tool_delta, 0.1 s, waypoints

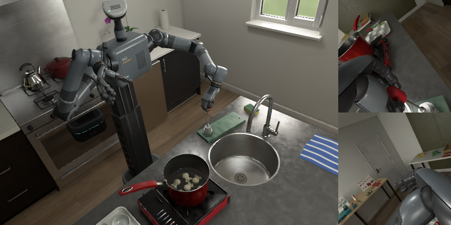R -244 515 825, 83 37 -40, -42 -5 -91, 96, tips 17 -13 122, 29 106 123, 6 107 125, -18 107 121. L 131 955 1215, 0 100 0, 65 0 76, 17, tips 16 -29 123, 25 -64 124, 6 -61 124, -14 -42 57. Base. Camera 2100, -7 62 78, 99 11 0

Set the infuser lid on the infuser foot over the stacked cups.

R500500501t500500500 L500499502501501577485t504471489i499516494m500513494r500501500 B500500500
